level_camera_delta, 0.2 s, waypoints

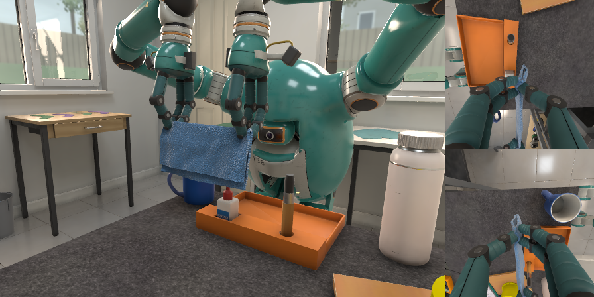R -99 68 578, -6 99 -9, 55 11 83, 0, tips 0 -11 144, 12 6 146, -12 4 146. L 36 67 488, -6 99 -10, -55 -12 -83, 0, tips 0 6 145, 12 -10 146, -12 -8 146. Base. Camera 273, 0 20 98, 100 -1 0

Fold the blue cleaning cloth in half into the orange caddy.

R587510515493502505500t500522489i500482491m500482491 L586510513494502505500t500478486i500517492m500519491 B499500500
